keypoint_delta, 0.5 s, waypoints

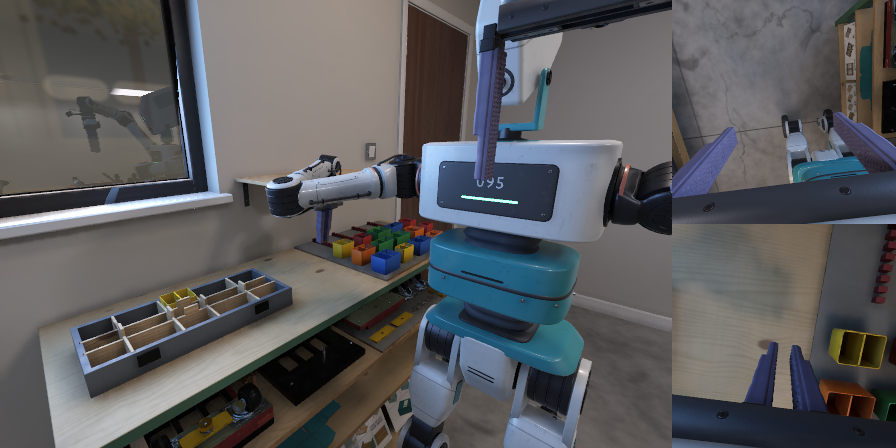R -53 332 1041, -10 99 9, 70 1 71, 17. L 203 30 275, 0 100 0, -72 0 70, 128. Base. Camera 443, 0 26 97, 100 2 0

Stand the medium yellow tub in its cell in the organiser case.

R578516590501500501501500501 L500500500500500500500500500
